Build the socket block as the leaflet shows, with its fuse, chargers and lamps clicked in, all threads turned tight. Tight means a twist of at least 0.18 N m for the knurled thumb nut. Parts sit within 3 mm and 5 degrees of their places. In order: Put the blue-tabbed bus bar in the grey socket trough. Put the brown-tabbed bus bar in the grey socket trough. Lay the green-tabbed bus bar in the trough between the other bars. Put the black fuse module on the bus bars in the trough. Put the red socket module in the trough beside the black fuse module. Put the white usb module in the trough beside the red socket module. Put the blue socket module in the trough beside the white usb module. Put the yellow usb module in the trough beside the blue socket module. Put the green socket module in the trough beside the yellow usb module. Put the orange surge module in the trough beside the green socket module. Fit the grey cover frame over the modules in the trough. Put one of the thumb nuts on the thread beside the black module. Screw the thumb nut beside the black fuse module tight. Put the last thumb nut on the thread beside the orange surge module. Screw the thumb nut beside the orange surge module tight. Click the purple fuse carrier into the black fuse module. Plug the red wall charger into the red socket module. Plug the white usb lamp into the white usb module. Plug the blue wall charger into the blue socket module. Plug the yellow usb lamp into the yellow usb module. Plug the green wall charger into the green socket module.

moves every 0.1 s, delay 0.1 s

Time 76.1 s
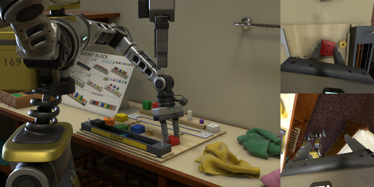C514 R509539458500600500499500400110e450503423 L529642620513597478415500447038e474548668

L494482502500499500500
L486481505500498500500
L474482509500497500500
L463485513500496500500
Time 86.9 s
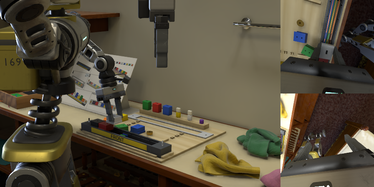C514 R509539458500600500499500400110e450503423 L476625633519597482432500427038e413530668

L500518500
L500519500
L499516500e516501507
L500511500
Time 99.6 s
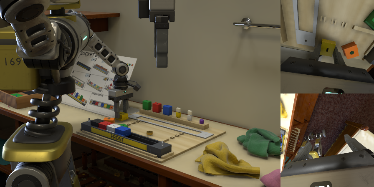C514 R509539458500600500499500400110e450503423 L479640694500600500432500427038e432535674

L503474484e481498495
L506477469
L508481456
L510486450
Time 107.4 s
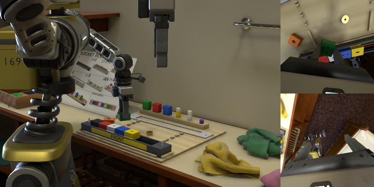C514 R509539458500600500499500400110e450503423 L484626647501600500525500403038e428534673

L518495463499530500500
L517499463499530500500
L517501463500530500500
L518503463500529500500
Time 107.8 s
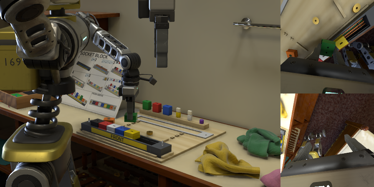C514 R509538458500600500499500400110e450503423 L492623631500600500480500402038e444538675

L517504464500528500500
L516505466500527500500
L512505475500520500500e535506491
L507504485499512500500
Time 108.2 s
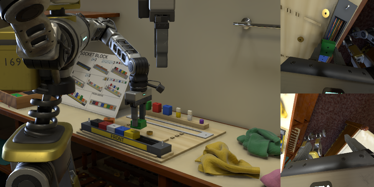C514 R509539458500600500499500400110e450503423 L499625613500600500438500422038e468544671

L503502493
L500500498500501500500
hold
hold
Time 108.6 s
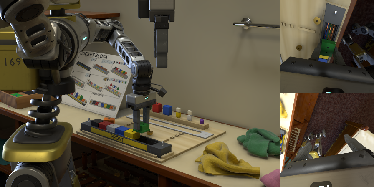C514 R509538458500600500499500400110e450503423 L501626611500600500432500426038e470544670

L500506500
L500513500500501500500
L500518500
L500519500
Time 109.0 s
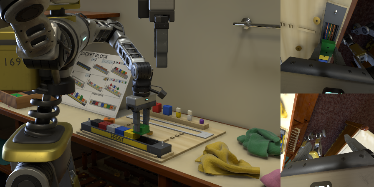C514 R509539458500600500499500400110e450503423 L501628611500600500432500427038e471545670

L500516500
L500512500
hold
L500502500
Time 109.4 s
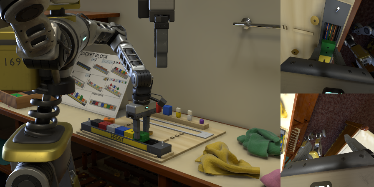C514 R509539458500600500499500400110e450503423 L501636611500600500432500427038e473548668

hold
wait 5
L500500500500500500512
hold
hold
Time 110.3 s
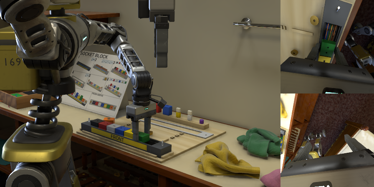C514 R509539458500600500499500400110e450503423 L501636611500600500432500427050e473548668

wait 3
L500496500
L500492500
L500489500
L499489501
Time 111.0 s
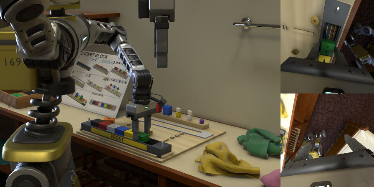C514 R509539458500600500499500400110e450503423 L501634611500600500432500427050e472547669

L497490506500498500500
L493492514500496500500
L486493528500492499500
L479495540500489499500
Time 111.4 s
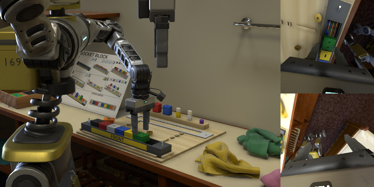C514 R509539458500600500499500400110e450503423 L499630614500600500434500425050e467545671

L475497545500487500500
L475499547500487501500
L476500548500487500500
L475502548500487500500e451486494
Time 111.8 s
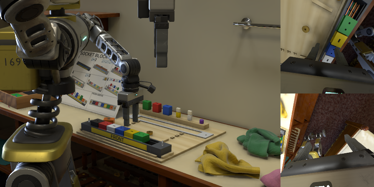C514 R509539458500600500499500400110e450503423 L489628632500600500449500414050e443538675

L474503548501486500500e456488491
L475504548501486500500e463489490
L475506548500487501500
L475507547500487500500
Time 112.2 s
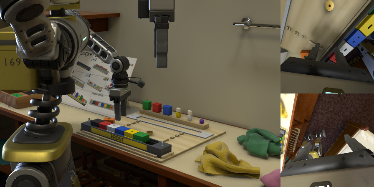C514 R509539458500600500499500400110e450503423 L479629654501600500467501405050e424532672

L476508546500487500500
L477508543500488500500e486498494
L484507532500491500500
L490506520501494500500
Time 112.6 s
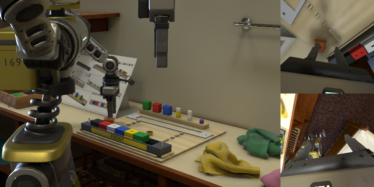C514 R509539458500600500499500400110e450504423 L469633674500600500486500401050e416529669

L496503509
hold
L500500500
hold
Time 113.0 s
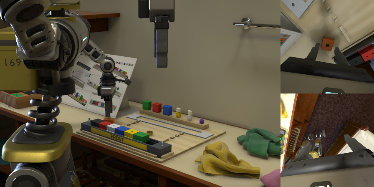C514 R509538458500600500499500400110e450504423 L466634679500600501491501400050e415529669

L500502500
L500513499499500500500
L500524499
L500520500
L500511500
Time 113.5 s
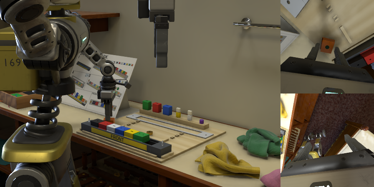C514 R509539458500600500499500400110e450504423 L466640679500600500491500400050e419531670

hold
hold
hold
L500500500500500500483
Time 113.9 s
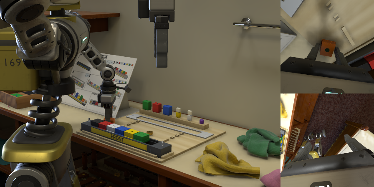C514 R509539458500600500499500400110e450504423 L466643679500600500491500400050e421531671

hold
hold
hold
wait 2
L500495500
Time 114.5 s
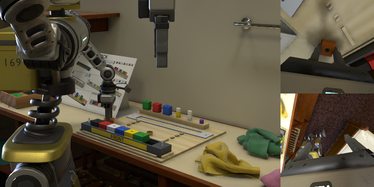C514 R509539458500600500499500400110e450504423 L466643679500600500491500400038e421531671

L501490499500501500500
L503486494500502500500
L508484486500503500500
L516482473500506500500e495500498
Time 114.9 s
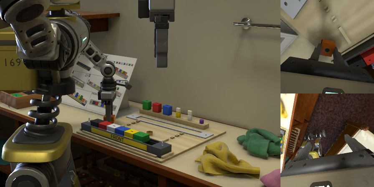C514 R509539458500600500499500400110e450504423 L467638677500600500489500401038e419530670

L522481462500510500500
L526481456500511500500
L527482454500511500500
L527484454499512500500
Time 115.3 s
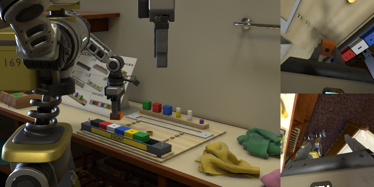C514 R509539458500600500499500400110e450504423 L476630660501600500475500403038e419530670

L527486454499512500500
L527490454500511500500
L527493454500511500500
L527496454500512500500
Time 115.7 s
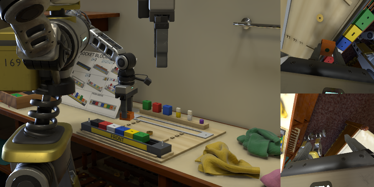C514 R509539458500600500499500400110e450504423 L489624637500600500457500410038e437536675

L527499453499512500500
L527501453499512500500e560515496
L527502454500511500500
L527502456500511500500
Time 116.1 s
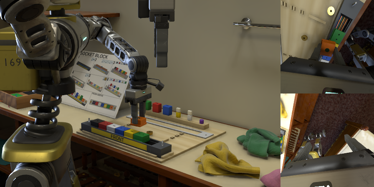C514 R509538458500600500499500400110e450503423 L501624617500600500442500419038e463542672

L524503458499511500500
L518503469499508499500
L511504481500504499500
L505502491500502500500
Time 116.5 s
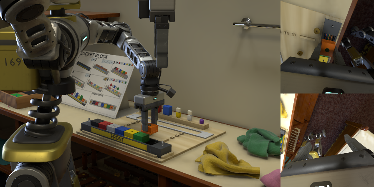C514 R509539458500600500499500400110e450503423 L508625604500600500433500426038e478546666

hold
hold
hold
L500506500
L500513500
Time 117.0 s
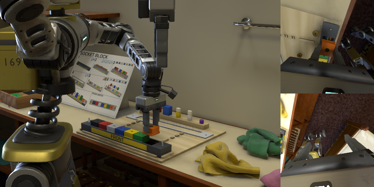C514 R509539458500600500499500400110e450503423 L509626602500600500432500427038e481547665

L500518500
L500519500
L500516500
L500512500
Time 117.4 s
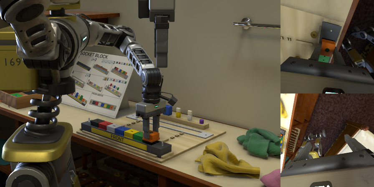C514 R509539458500600500499500400110e450503423 L509634602500600500432500427038e482551663

L500507500
hold
hold
L500500500500500500512
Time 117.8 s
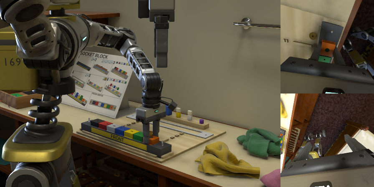C514 R509539458500600500499500400110e450503423 L509636602500600500432500427038e482552663

hold
hold
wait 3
L500496500
L500492500e501493501
